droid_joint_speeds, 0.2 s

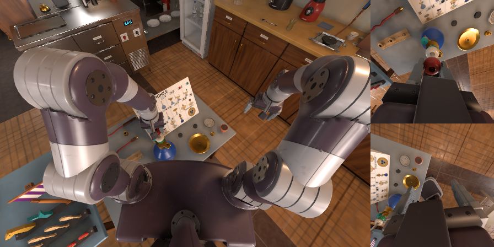R joints 22 -4 34 106 0 37 -1, 378 -317 396, 13 -5 -99, -36 -93 0, 94. L joints -9 -4 32 127 1 25 16, 299 152 335, 0 0 -100, 14 -99 0, 43. Torso joints 782. Base. Camera 7 2 940, 49 2 -87, 4 -100 0

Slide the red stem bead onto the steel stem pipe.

[0.00, 0.00, 0.00, 0.00, 0.00, 0.00, 0.00, 0.00, 0.01, 0.04, 0.04, -0.01, 0.00, -0.07, -0.02, 0.65, 0.000, 0.000, 0.000, 0.00]
